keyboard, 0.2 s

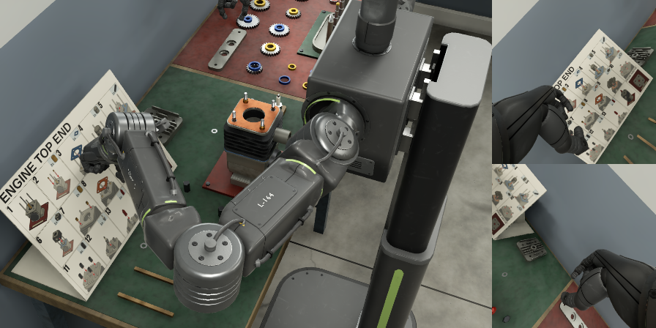R -27 881 1334, -1 100 0, -99 -1 13, 16, tips 13 19 104, 13 60 105, 5 36 62, -8 34 55, -18 33 50. L -253 881 802, 0 100 1, 79 0 -61, 18, tips 14 -18 90, 14 -61 91, 5 -37 62, -8 -34 55, -18 -33 50. Base. Camera 1954, 0 73 68, 100 -1 0

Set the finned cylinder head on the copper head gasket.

R> a1 z5 thumb -1 -5 2 index 0 6 2 middle 0 0 8 L> a1
